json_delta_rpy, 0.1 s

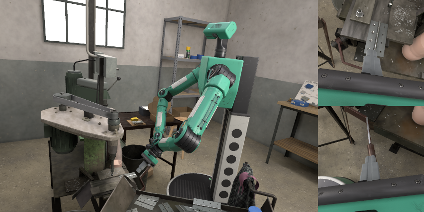R 432 135 66, 21 67 -71, 96 -29 1, 0. L 478 297 119, 57 43 -70, 62 -78 3, 0. Base. Camera 325 1344 836, 6 -96 -27, -99 -9 9

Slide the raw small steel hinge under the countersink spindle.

{"left": {"position": {"x": 1.5, "y": 0.9, "z": -3.5}, "rotation": {"roll": 0.3, "pitch": -0.4, "yaw": -0.3}}}
